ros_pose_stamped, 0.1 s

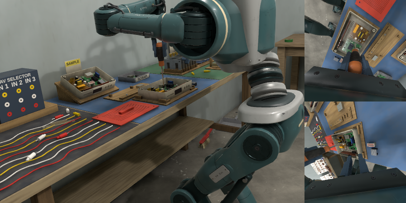R 343 -187 118, 0 67 -75, -1 -75 -67, 20. L 373 -32 172, -2 -1 -100, 96 28 -2, 29. Base. Camera -381 975 376, 60 -74 -31, -79 -61 -8
right_pose: {position: {x: 0.3435, y: -0.1873, z: 0.1180}, orientation: {x: -0.934, y: 0.004, z: 0.001, w: 0.356}}
right_gripper: {position: 0.0200}
left_pose: {position: {x: 0.3726, y: -0.0316, z: 0.1716}, orientation: {x: -0.601, y: -0.800, z: 0.008, w: 0.004}}
left_gripper: {position: 0.0288}
base: {forward: 0.0000, left: 0.0000, turn_left: 0.000}

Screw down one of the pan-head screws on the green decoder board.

right_pose: {position: {x: 0.3436, y: -0.1873, z: 0.1179}, orientation: {x: -0.934, y: 0.004, z: 0.001, w: 0.356}}
left_pose: {position: {x: 0.3726, y: -0.0316, z: 0.1721}, orientation: {x: -0.586, y: -0.810, z: 0.008, w: 0.004}}
left_gripper: {position: 0.0000}
base: {forward: -0.0001, left: 0.0000, turn_left: 0.000}
